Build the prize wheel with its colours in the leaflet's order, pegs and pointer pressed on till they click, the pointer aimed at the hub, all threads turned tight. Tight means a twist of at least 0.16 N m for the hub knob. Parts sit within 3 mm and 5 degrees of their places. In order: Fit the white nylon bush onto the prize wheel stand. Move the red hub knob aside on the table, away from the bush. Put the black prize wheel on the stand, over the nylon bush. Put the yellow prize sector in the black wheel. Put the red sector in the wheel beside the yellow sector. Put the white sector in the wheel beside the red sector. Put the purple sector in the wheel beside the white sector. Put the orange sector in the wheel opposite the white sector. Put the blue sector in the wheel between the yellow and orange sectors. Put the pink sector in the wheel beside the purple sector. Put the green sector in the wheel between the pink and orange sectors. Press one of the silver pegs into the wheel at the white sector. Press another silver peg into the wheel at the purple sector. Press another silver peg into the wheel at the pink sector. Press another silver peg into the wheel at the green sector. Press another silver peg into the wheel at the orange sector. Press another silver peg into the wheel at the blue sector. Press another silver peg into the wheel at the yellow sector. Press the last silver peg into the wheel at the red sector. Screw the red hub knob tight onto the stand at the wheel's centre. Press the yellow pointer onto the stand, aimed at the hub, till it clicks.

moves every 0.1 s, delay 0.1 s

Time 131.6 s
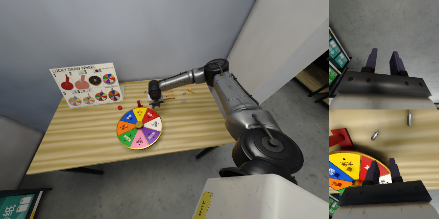C556 R489663372498600506597500525028e564583358 L412640194500600500600500494034e416576114 E444557

R528525535501492501500
R520522525501494501500
R512517516501496500500
R505509507501498500500
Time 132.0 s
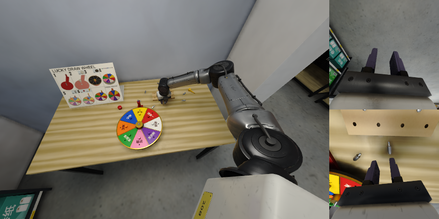C556 R499672385497600508593500536028e568586358 L412640194500600500600500494034e416576114 E444557

hold
hold
hold
hold
